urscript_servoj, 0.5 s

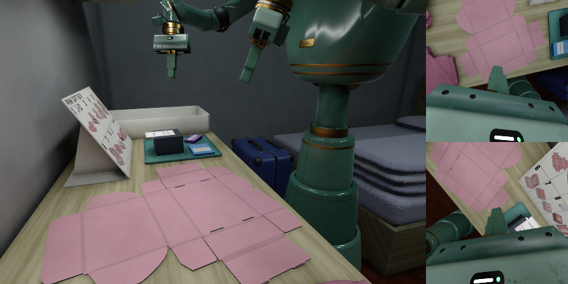R joints 53 34 -61 82 91 -86 7, 525 -172 321, 18 29 -94, 84 -55 -1, 0. L joints 32 33 -42 107 76 -106 47, 455 170 327, 29 -18 -94, -54 -84 0, 0. Torso joints 596. Base. Camera 732 634 355, -38 -87 -30, -92 40 -1
servoj([0.9317, 0.5961, -1.0561, 1.4294, 1.5947, -1.5093, 0.1205]) # right
rq_move(255) # right
servoj([0.5671, 0.5842, -0.7308, 1.8713, 1.3208, -1.8471, 0.8203]) # left
rq_move(255) # left
set_torso([0.596])
set_base([0.000, 0.000, 0.0000])

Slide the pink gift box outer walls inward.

servoj([0.9311, 0.5967, -1.0545, 1.4244, 1.5966, -1.5077, 0.1140]) # right
rq_move(253) # right
servoj([0.5702, 0.5796, -0.7332, 1.8678, 1.3198, -1.8497, 0.8224]) # left
set_base([-0.015, 0.099, -0.0964])
